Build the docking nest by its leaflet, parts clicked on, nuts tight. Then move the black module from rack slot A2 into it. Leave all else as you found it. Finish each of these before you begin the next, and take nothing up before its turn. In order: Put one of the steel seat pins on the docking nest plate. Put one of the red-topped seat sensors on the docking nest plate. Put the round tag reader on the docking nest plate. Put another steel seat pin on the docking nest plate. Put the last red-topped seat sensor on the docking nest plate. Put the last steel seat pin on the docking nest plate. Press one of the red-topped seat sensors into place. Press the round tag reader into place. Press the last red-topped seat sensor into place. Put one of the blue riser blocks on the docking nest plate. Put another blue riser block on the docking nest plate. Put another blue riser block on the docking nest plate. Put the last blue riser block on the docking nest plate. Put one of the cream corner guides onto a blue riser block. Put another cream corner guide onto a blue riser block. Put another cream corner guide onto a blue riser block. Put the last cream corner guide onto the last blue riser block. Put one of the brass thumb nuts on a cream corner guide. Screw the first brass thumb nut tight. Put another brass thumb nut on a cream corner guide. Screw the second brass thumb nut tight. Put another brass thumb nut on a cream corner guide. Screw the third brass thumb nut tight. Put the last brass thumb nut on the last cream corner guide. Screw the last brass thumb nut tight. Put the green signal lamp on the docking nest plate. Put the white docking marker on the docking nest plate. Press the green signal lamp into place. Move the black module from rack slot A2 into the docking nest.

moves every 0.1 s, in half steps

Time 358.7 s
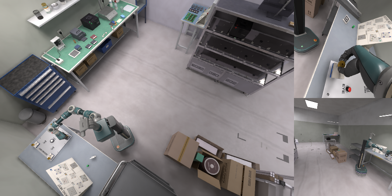C566 R240916293500600500571499430019t515528624i524560626m506563625r490543556l478542551e277859365

hold
hold
R500500500t501512497
hold
R501502501
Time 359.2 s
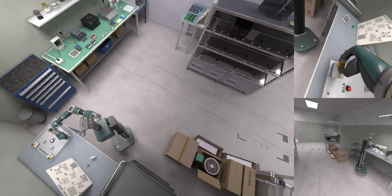C566 R240916294500600500571500430019t515528624i524560626m506563625r490543556l478542551e276858365

R503504500
R503508500
R503510500
R503512500
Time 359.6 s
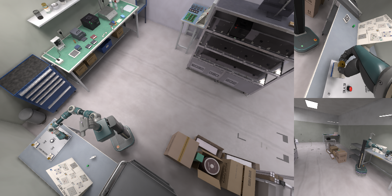C566 R240917294500600500571500430018t514528624i524560626m506563625r490543556l478542551e276859365

R503512500503500500500
R503514500
R503512500
R504510501500500500500
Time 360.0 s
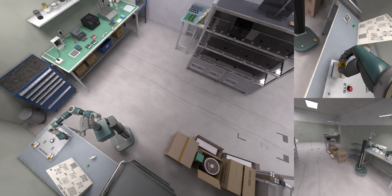C566 R240918293500600500571500429018t514528624i524559625m506562625r490543556l478542551e276859364

hold
hold
R503502500
R503496500
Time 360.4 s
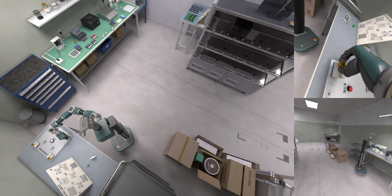C566 R240918294500600500571500429018t514528624i524559625m506562625r490543556l478542551e276859364

R503492500
R503488500
R504488498
R504492498
